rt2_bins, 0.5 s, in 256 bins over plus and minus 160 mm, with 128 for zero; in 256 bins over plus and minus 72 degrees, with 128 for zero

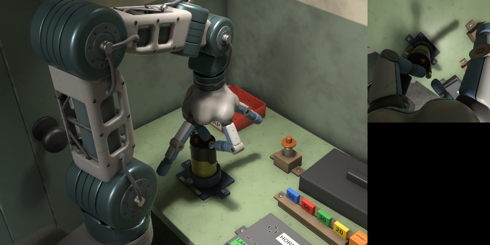R 481 97 106, 0 0 -100, 0 -100 0, 22, tips 0 -21 127, 124 0 138, 0 20 128, -124 0 138. Camera -18 -542 767, 45 67 -59, 80 -60 -7

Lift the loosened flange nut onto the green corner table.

0 128 128 128 128 128 128 238 128 133 128 128 128 128 128 124 128 128 128 128
